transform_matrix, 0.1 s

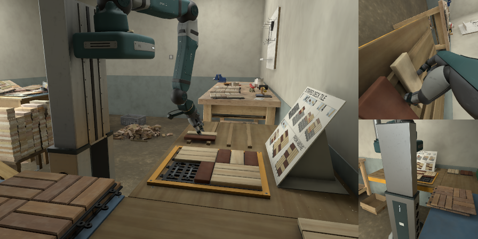R 309 362 27, 48 0 -88, 1 100 0, 35, tips 15 12 125, 15 82 125, 6 43 74. Base. Camera 483 -857 366, -22 95 -22, 97 23 0
matrix: -0.875 0.007 0.483 0.309 0.007 1.000 -0.003 0.362 -0.483 0.001 -0.876 0.027; gripper: 0.035; thumb: 0.015 0.012 0.125; index: 0.015 0.082 0.125; middle: 0.006 0.043 0.074
base: 0.000 0.000 0.000

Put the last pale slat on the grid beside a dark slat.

matrix: -0.876 0.007 0.483 0.309 0.007 1.000 -0.002 0.362 -0.483 0.001 -0.876 0.028; gripper: 0.027; thumb: 0.016 0.018 0.125; index: 0.015 0.077 0.126; middle: 0.005 0.043 0.074
